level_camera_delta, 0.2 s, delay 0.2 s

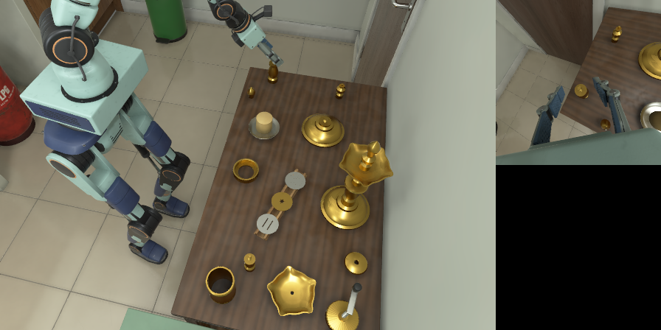R 75 809 957, 53 81 25, 41 1 -91, 69. Base. Camera 932, -1 84 54, 100 1 0

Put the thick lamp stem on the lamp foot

R503542501 B500500500
